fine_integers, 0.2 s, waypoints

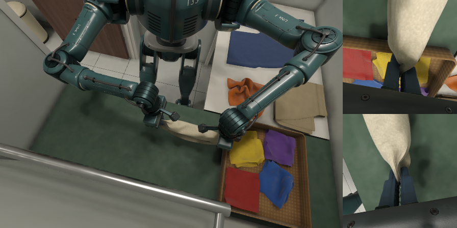R 443 -23 918, 6 20 -98, 97 -24 1, 5. L 507 229 917, 5 21 -98, -96 30 2, 4. Base. Camera 642 -1 1530, -36 3 -93, -4 100 5
44256,-2348,91809,-23671,-18617,-2525,460,50743,22897,91659,-17603,23920,2098,442,0,0,0

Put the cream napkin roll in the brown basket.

44256,-2356,91821,-23673,-18610,-2533,473,50747,22888,91676,-17599,23924,2097,456,0,86,122
